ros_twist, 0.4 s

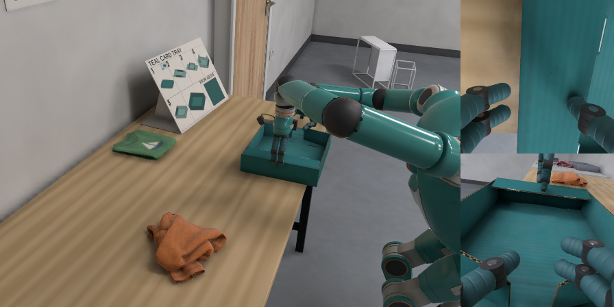R 543 -198 862, 3 97 -24, 99 1 17, 34, tips 0 -25 144, 12 30 147, -12 23 145. L 560 82 876, 0 -1 -100, -2 -100 1, 53, tips 0 37 146, 12 -32 146, -12 -33 147. Base. Camera 383 1286 1548, 24 -84 -48, -96 -29 3

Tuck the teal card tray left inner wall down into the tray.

right_twist: {linear: {x: 0.000, y: 0.000, z: 0.000}, angular: {x: 0.00, y: 0.00, z: 0.00}}
right_gripper: {position: 0.043}
right_thumb: {thumb_x: 0.000, thumb_y: 0.000, thumb_z: 0.000}
right_index: {index_x: 0.000, index_y: 0.000, index_z: 0.000}
right_middle: {middle_x: 0.000, middle_y: 0.000, middle_z: 0.000}
left_twist: {linear: {x: 0.001, y: 0.000, z: -0.015}, angular: {x: 0.00, y: 0.00, z: 0.00}}
left_gripper: {position: 0.052}
left_thumb: {thumb_x: 0.000, thumb_y: -0.008, thumb_z: 0.000}
left_index: {index_x: 0.000, index_y: 0.000, index_z: 0.000}
left_middle: {middle_x: 0.000, middle_y: 0.000, middle_z: 0.000}
cmd_vel: {linear: {x: 0.000, y: 0.000}, angular: {z: 0.000}}
